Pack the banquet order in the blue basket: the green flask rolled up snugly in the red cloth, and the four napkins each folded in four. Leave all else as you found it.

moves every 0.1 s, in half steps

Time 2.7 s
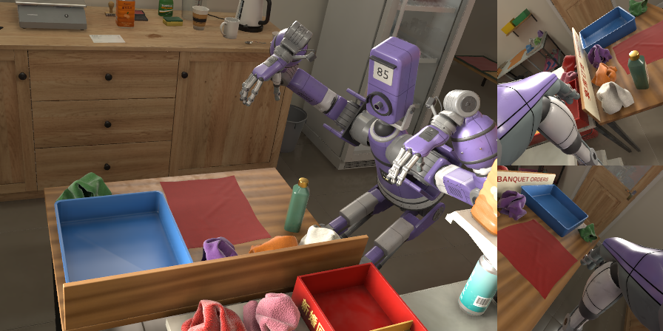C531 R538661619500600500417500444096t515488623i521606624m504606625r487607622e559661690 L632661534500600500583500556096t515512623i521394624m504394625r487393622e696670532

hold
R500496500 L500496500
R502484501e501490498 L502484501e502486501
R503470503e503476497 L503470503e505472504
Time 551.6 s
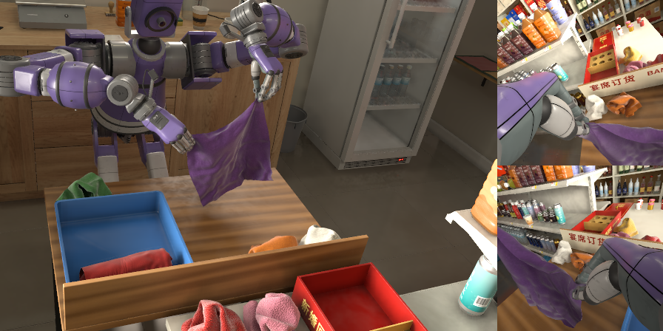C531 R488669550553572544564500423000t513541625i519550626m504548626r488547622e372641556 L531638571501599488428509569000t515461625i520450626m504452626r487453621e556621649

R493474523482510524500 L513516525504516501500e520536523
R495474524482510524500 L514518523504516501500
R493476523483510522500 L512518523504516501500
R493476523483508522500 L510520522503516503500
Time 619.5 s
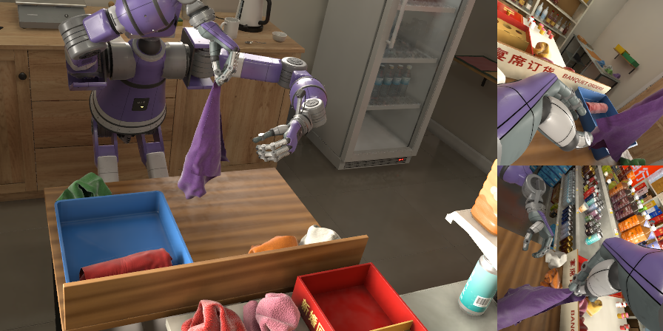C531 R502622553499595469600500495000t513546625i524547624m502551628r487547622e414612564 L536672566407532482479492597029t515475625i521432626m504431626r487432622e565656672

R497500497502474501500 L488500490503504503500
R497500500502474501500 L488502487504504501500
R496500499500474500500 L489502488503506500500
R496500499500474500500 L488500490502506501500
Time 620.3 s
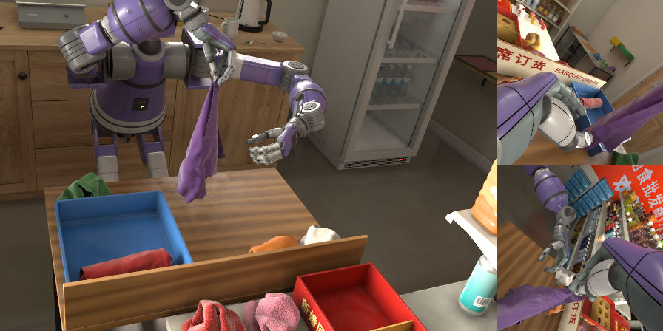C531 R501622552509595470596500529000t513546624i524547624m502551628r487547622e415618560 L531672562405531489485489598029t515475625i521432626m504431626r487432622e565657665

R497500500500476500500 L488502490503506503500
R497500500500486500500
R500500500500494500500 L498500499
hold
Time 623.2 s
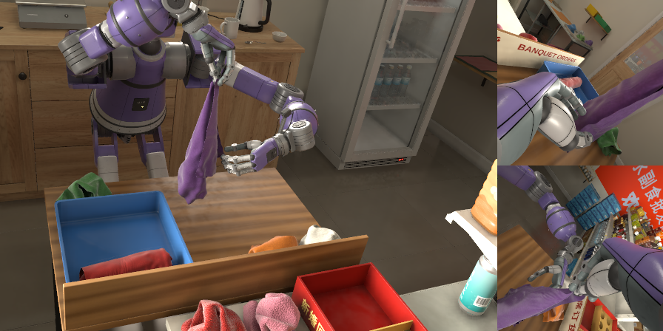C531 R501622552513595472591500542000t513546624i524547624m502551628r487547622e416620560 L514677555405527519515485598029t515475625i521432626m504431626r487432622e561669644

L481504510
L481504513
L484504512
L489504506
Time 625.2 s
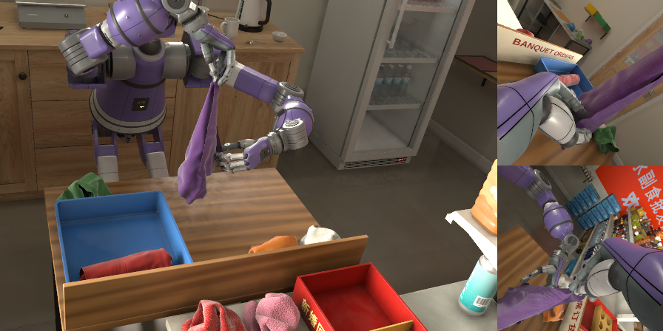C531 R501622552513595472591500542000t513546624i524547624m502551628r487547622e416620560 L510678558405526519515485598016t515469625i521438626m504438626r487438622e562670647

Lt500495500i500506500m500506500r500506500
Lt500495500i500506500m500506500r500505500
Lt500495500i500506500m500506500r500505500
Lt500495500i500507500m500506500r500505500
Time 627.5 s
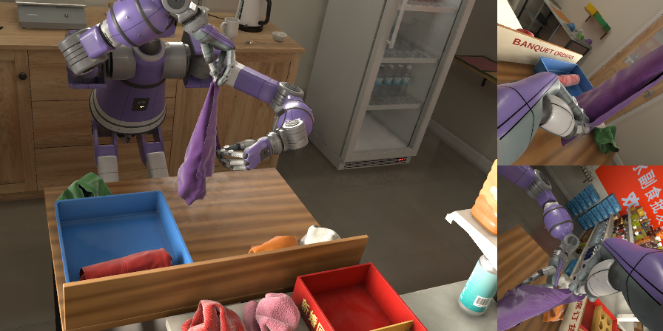C531 R501622552513595472591500542000t513546624i524547624m502551628r487547622e416620560 L510678558405526519515485598000t515460625i520449626m504452625r487453622e562670647

R495504503503510500500 L513498509499498492500
R488508505506522500500e473498495 L524496518500494482500
R485510505507528498500e466498494 L529492525501494477500
R486510507505528497500 L526492525500494479500
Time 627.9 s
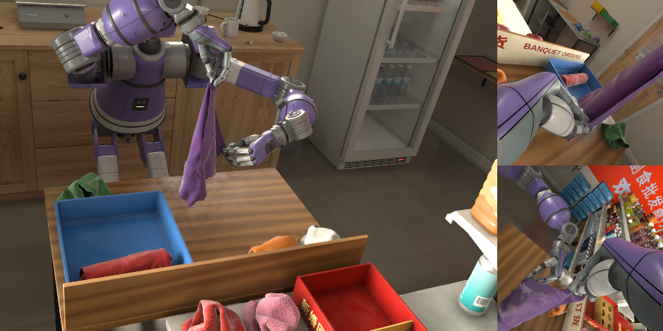C531 R498624553510596474596498528000t513546624i524547625m502551628r487547622e412619559 L514678561409537516510483598000t515460625i520449626m504452625r487453622e563666651

R488512505507528495500 L526494522500494479500
R488514505508528497500 L526492522500494479500
R488514505507528498500 L526490522501494477500
R489514506507528498500 L526490522501494477500
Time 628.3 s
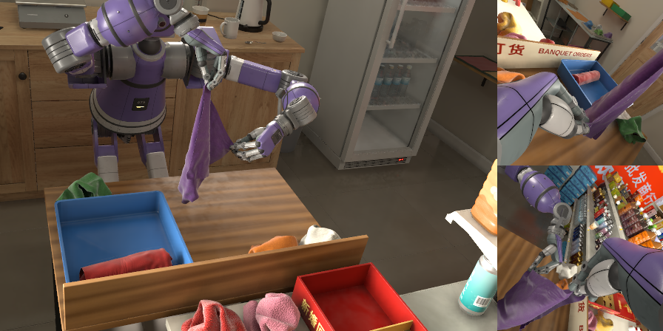C531 R496627554507597476600495508000t513546624i524547625m502551628r487547622e406620558 L520676566415551512503482598000t515460625i520449626m504452625r487453622e565662657

R489514506507528498500 L524490524500494479500
R489516506507528498500 L523490522500494479500
R489516506505528497500 L524488521501494477500
R488518508505526497500 L521488521501494477500
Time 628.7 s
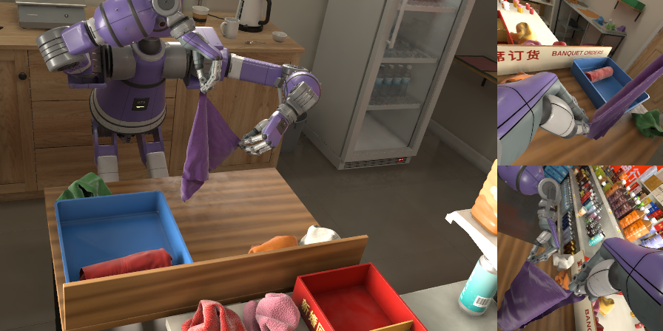C531 R493630556505598480599493488000t513546624i524547625m502550628r487547622e403620558 L525675570424564508495482598000t515460625i520449626m504452625r487453622e565658663

R489520506507526498500i496490496e482492503 L521486521500494479500
R491520508507528498500 L521484521500494479500
R492518509507528498500 L520484520500494479500
R492520509507528498500 L520482520500494476500
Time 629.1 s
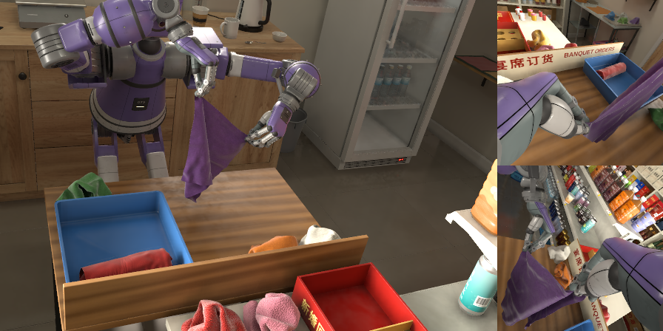C531 R491634558503599484595492468000t513546624i523548625m502551628r487547622e400618558 L530672574434575505488483598000t515460625i520449626m504453625r487453622e565655667

R495520509507528498500 L519482521501494477500
R496518510505528497500 L517480520500494479500
R496516510505528497500 L517478520500494479500
R495518509507528498500 L516474519501494477500
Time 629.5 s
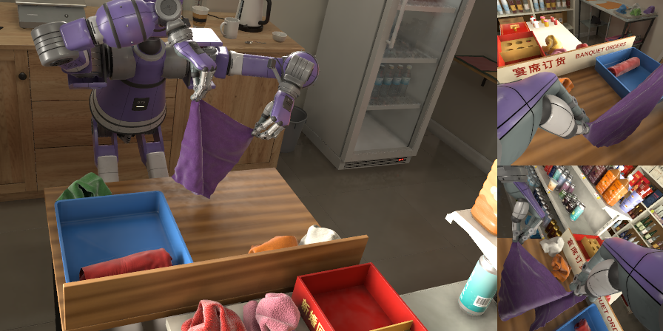C531 R490638560502599488586492450000t513546624i523548625m502551628r487547622e399617559 L534668578447585502481486597000t515460625i520449626m504453625r487453622e565652670

R496518510507528498500 L514474517501494477500
R496518510507528498500 L514474517500494479500
R496520510507528498500 L516476519500494479500
R496522510507528498500e505490507 L514478517501494477500
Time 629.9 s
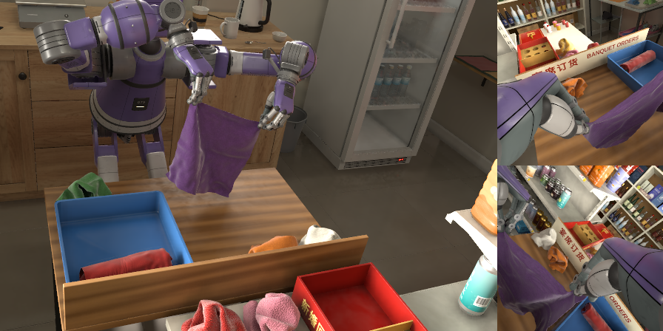C531 R489642562501600493574494433000t513546624i523548625m502551628r487547622e400616559 L538663582461592500475489596000t515460625i521449626m504453625r487453622e565650672

R496524510505528497500 L511480518501494477500e497488503
R496524510505528497500 L511482518500494479500e498486509
R498526511507526498500 L512484516500494479500
R499530510507528498500 L512484516500494479500
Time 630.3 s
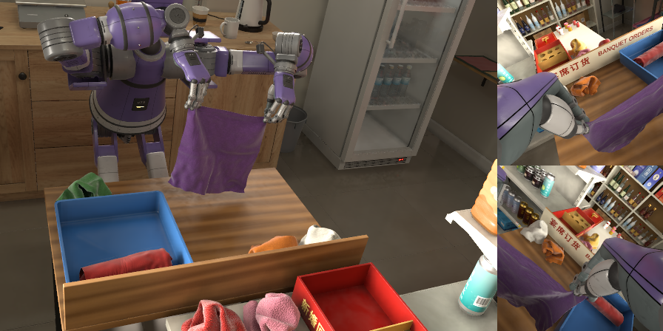C531 R489647564502600497560496420000t513546624i523549625m502551628r487547622e402615560 L541660586476597499469494595000t515460625i521449626m504453625r487453622e565648673

R499534510507528498500 L512484516501494477500
R499534510505528497500 L511486518501492477500
R499536513507528498500 L510486516501494477500
R499534513507526498500 L508488515500494479500
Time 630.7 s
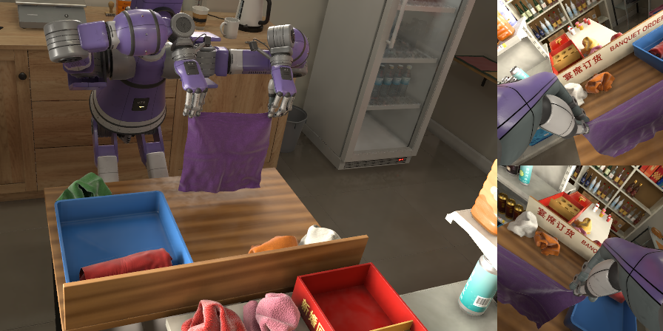C531 R489655567504600501542499409000t513546624i523549625m502550628r487547622e406615560 L544657589491600498464499593000t515460625i521449626m504453625r487453622e565646673

R499522507504516498500 L508494509
hold
hold
L500500500
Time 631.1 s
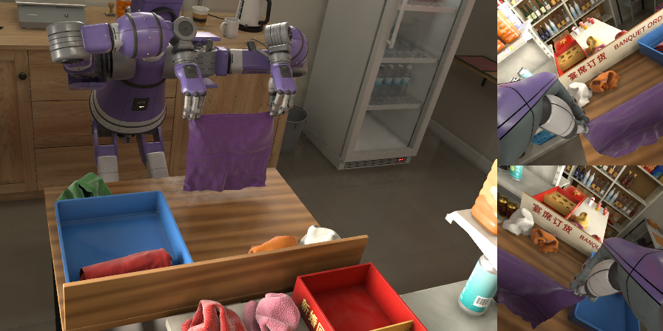C531 R489656567505600502538500407000t513546625i523549625m502550628r487547622e407616560 L545656590495600498462500593000t515460625i521449626m504453625r487453622e565646673

R500500500
hold
hold
hold
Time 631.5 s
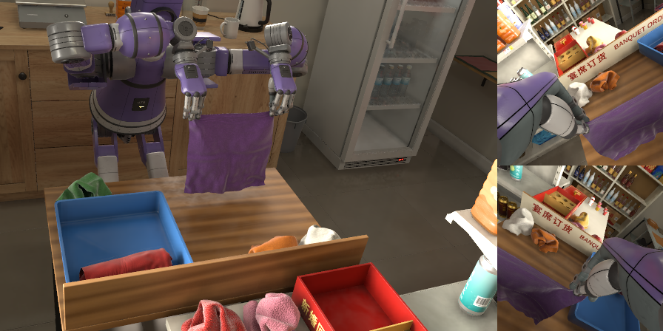C531 R489657567505600502538500407000t513546625i523549625m502550628r487547622e407616560 L545656590495600498462500593000t515460625i521449626m504453625r487453622e565646673

hold
hold
hold
hold
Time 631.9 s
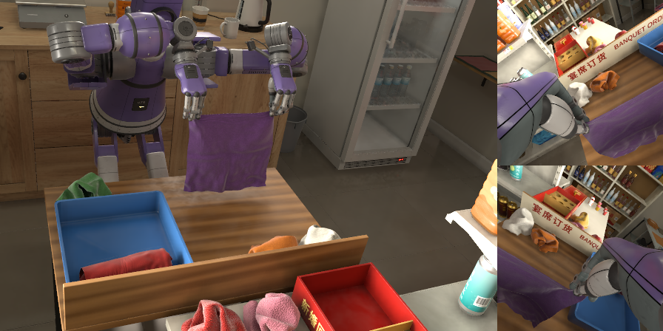C531 R489657567505600502538500407000t513546625i523549625m502550628r487547622e407616560 L545656590495600498462500593000t515460625i521449626m504453625r487453622e565646673

hold
hold
hold
hold
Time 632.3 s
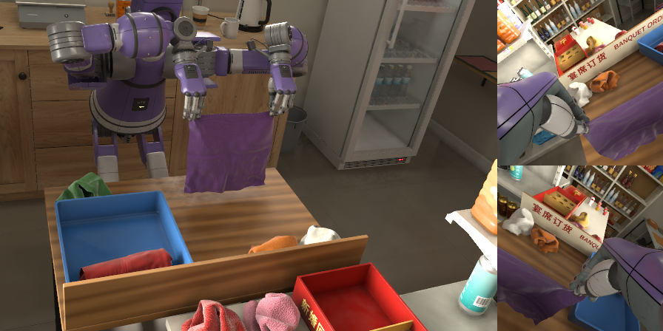C531 R489657567505600502538500407000t513546625i523549625m502550628r487547622e407616560 L545656590495600498462500593000t515460625i521449626m504453625r487453622e565646673

hold
hold
hold
hold
hold
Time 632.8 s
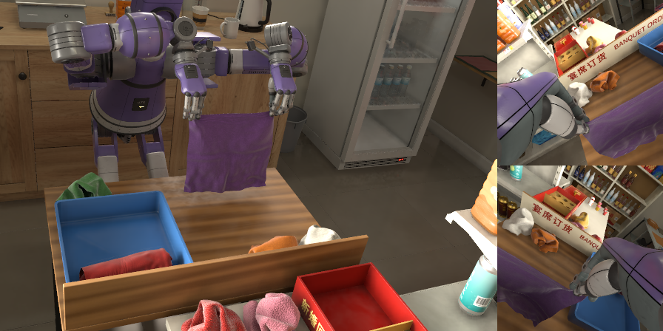C531 R489657567505600502538500407000t513546625i523549625m502550628r487547622e407616560 L545656590495600498462500593000t515460625i521449626m504453625r487453622e565646673

R498502499 L501504498
R501520496 L501522496
R502540491 L504542493
R506548487 L506548490
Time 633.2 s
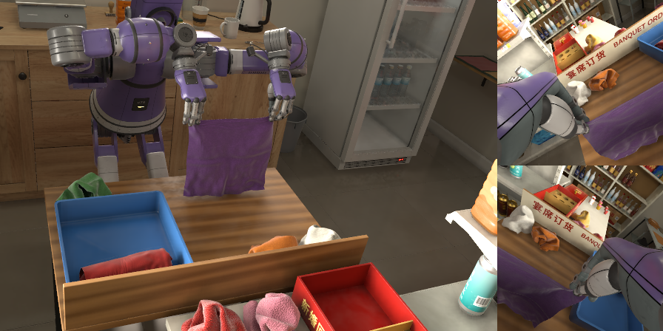C531 R489662566505600502538500407000t513546625i523549625m502550628r487547622e407618559 L545662589495600498462500593000t515460625i521449626m504453625r487453622e565647674

R506542481e501516493 L509542484
R507532477 L510532477
R511522469 L512524471
R514516462 L517518462
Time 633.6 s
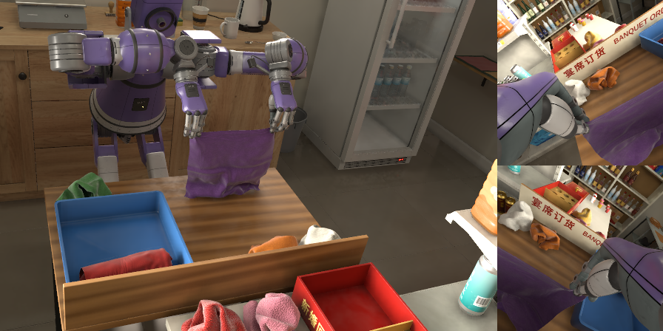C531 R491668561505600502538500407000t513546625i523549625m502550628r487547622e408621558 L547668584495600498463500593000t515460625i521449626m504453625r487453622e565649673

R518516455 L520516456
R518514452 L519516453
R518516452 L518518455
R515518455 L518518458e501500469
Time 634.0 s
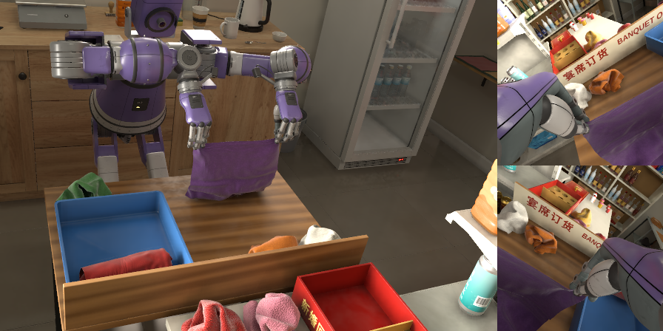C531 R495671552505600502538500407000t513546625i523549625m502550628r487547622e409625556 L551671574494600498463500593000t515460625i521449626m504453625r487453622e565650666

R515520458 L517520459e499498470
R516522461 L517520462
R516524461 L516524463
R514524459 L516526463
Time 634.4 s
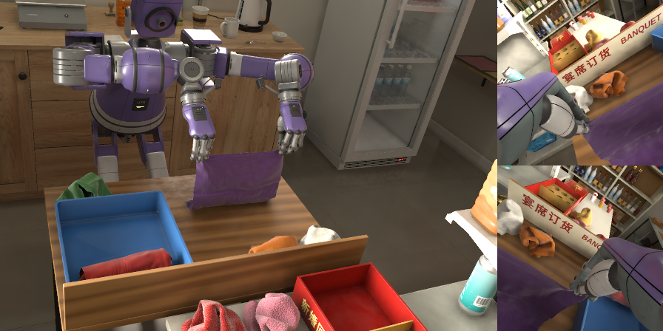C531 R498676544505600502538500407000t513546625i523549625m502550628r487547622e411629555 L554676567495600498463500593000t515460625i521449626m504453625r487453622e565651660

R514524459 L516526463
R514526459e513514498 L516526463
R514526462e511510499 L516526463
R514526462 L516526463
